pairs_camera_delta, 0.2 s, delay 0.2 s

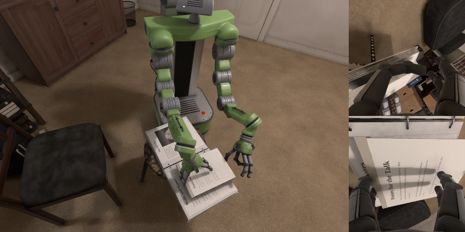R 107 283 911, 25 66 71, 88 -46 12, 126, tips 18 -78 145, 18 74 147, -18 74 147, -18 -78 145. L 316 271 952, -29 95 9, 50 23 -84, 32, tips 18 69 147, 18 21 107, -18 -58 147, -18 58 147. Camera 1406, 4 -63 -78

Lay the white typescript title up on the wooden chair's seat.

R: position x=+6 y=-13 z=-14 rotation rx=+0.3 ry=+0.1 rz=-0.7 grip=-9 thumb thumb_x=+0 thumb_y=+16 thumb_z=+5 index index_x=+0 index_y=+0 index_z=+0 middle middle_x=+0 middle_y=+0 middle_z=+0 ring ring_x=+0 ring_y=+17 ring_z=+6 | L: position x=-3 y=-16 z=-24 rotation rx=-0.2 ry=-1.5 rz=-0.1 grip=+1 thumb thumb_x=+0 thumb_y=+0 thumb_z=+0 index index_x=+0 index_y=+0 index_z=+0 middle middle_x=+0 middle_y=+2 middle_z=-2 ring ring_x=+0 ring_y=+0 ring_z=+0
